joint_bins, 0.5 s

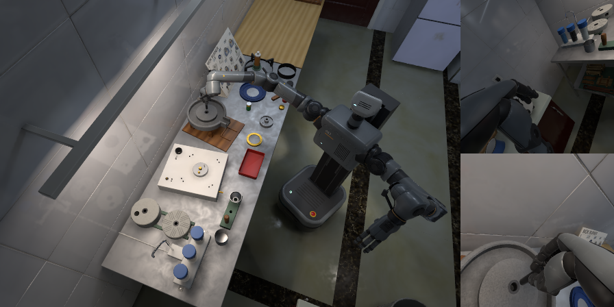R joints 73 96 -61 54 -121 97 -107, 484 -707 1037, 0 0 -100, -23 -97 0, 5, tips 17 37 123, 24 58 124, 6 59 124, -13 53 121. L joints 15 90 30 118 92 -98 32, 462 393 1160, 0 0 -100, -100 0 0, 96, tips 17 13 122, 29 -106 123, 6 -107 125, -18 -107 121. Torso joints 545. Base. Camera 1099 286 2293, -33 -41 -85, -78 63 0

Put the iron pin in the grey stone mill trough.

127 128 128 128 129 127 128 0 128 128 128 128 128 128 128 128 128 128 128 128 128 128 128 128 128 128 128 255 128 128 128 128 128 128 128 128 128 128 128 128 128 128 128 128
